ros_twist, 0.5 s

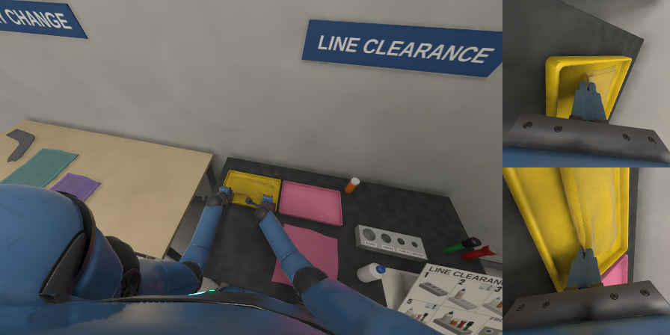R 588 47 866, 71 1 -70, 70 1 71, 2. L 587 262 866, 71 1 -70, 70 1 71, 2. Base. Camera 104 18 1750, 60 15 -78, 24 -97 0

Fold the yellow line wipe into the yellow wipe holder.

right_twist: {linear: {x: -0.005, y: -0.001, z: 0.008}, angular: {x: 0.00, y: 0.00, z: 0.00}}
right_gripper: {position: 0.018}
left_twist: {linear: {x: -0.006, y: 0.001, z: 0.005}, angular: {x: 0.00, y: 0.00, z: 0.00}}
left_gripper: {position: 0.016}
cmd_vel: {linear: {x: 0.000, y: 0.000}, angular: {z: 0.000}}
